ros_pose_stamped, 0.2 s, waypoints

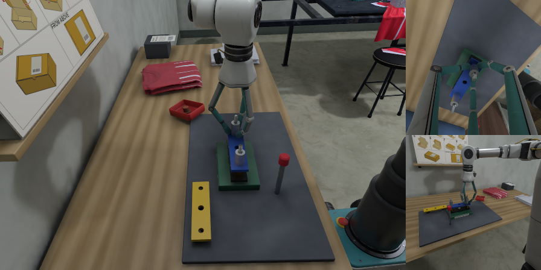R 514 -70 95, 0 0 -100, -100 9 0, 19, tips 0 -15 199, 16 8 200, -14 7 200. Camera 625 473 542, -4 -77 -64, -100 8 -4
pose: {position: {x: 0.5138, y: -0.0703, z: 0.0953}, orientation: {x: 0.675, y: -0.737, z: -0.001, w: 0.000}}
gripper: {position: 0.0194}
thumb: {thumb_x: 0.0000, thumb_y: -0.0149, thumb_z: 0.1990}
index: {index_x: 0.0156, index_y: 0.0083, index_z: 0.1995}
middle: {middle_x: -0.0139, middle_y: 0.0073, middle_z: 0.1996}

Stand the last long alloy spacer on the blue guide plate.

pose: {position: {x: 0.5145, y: -0.0700, z: 0.1212}, orientation: {x: 0.676, y: -0.737, z: -0.001, w: 0.000}}
gripper: {position: 0.0225}
thumb: {thumb_x: 0.0000, thumb_y: -0.0170, thumb_z: 0.1990}
index: {index_x: 0.0167, index_y: 0.0093, index_z: 0.1995}
middle: {middle_x: -0.0159, middle_y: 0.0083, middle_z: 0.1996}
